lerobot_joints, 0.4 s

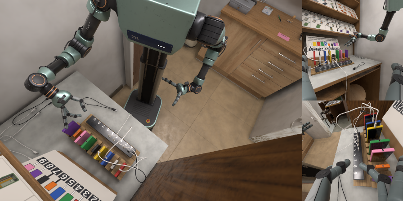R joints 15 28 92 77 -97 30, 498 -223 1098, 6 75 -66, 95 -24 -18, 60, tips 0 -14 146, 12 104 128, -12 24 147. L joints -54 22 95 147 -76 -60, 166 170 1047, 56 -80 20, -81 -58 -5, 126, tips 0 96 132, 12 -103 128, -12 -103 128. Torso joints 906. Base. Camera 666 128 1848, -44 -3 -90, -32 94 12
{"right_j1.pos": 15.0, "right_j2.pos": 28.0, "right_j3.pos": 91.5, "right_j4.pos": 77.2, "right_j5.pos": -96.6, "right_j6.pos": 29.6, "right_grip.pos": 48, "right_thumb_x.pos": 0.0, "right_thumb_y.pos": -13.7, "right_thumb_z.pos": 145.9, "right_index_x.pos": 11.5, "right_index_y.pos": 103.7, "right_index_z.pos": 128.2, "right_middle_x.pos": -11.5, "right_middle_y.pos": 23.5, "right_middle_z.pos": 147.1, "left_j1.pos": -54.0, "left_j2.pos": 22.1, "left_j3.pos": 95.5, "left_j4.pos": 146.8, "left_j5.pos": -75.8, "left_j6.pos": -60.4, "left_grip.pos": 100, "left_thumb_x.pos": 0.0, "left_thumb_y.pos": 96.1, "left_thumb_z.pos": 132.4, "left_index_x.pos": 11.5, "left_index_y.pos": -103.3, "left_index_z.pos": 128.0, "left_middle_x.pos": -11.5, "left_middle_y.pos": -103.3, "left_middle_z.pos": 128.0, "t1.pos": 906.1, "forward.pos": 0.0, "left.pos": 0.0, "turn_left.pos": 0.0}

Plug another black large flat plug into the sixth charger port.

{"right_j1.pos": 10.1, "right_j2.pos": 21.2, "right_j3.pos": 84.6, "right_j4.pos": 70.4, "right_j5.pos": -101.8, "right_j6.pos": -6.0, "right_grip.pos": 48, "right_thumb_x.pos": 0.0, "right_thumb_y.pos": -13.6, "right_thumb_z.pos": 145.9, "right_index_x.pos": 11.5, "right_index_y.pos": 103.6, "right_index_z.pos": 128.3, "right_middle_x.pos": -11.5, "right_middle_y.pos": 23.8, "right_middle_z.pos": 146.9, "left_j1.pos": -54.0, "left_j2.pos": 22.1, "left_j3.pos": 95.4, "left_j4.pos": 146.8, "left_j5.pos": -75.8, "left_j6.pos": -60.5, "left_grip.pos": 100, "left_thumb_x.pos": 0.0, "left_thumb_y.pos": 96.0, "left_thumb_z.pos": 132.5, "left_index_x.pos": 11.5, "left_index_y.pos": -103.4, "left_index_z.pos": 127.9, "left_middle_x.pos": -11.5, "left_middle_y.pos": -103.4, "left_middle_z.pos": 127.9, "t1.pos": 906.1, "forward.pos": 0.1, "left.pos": 0.1, "turn_left.pos": 0.0}
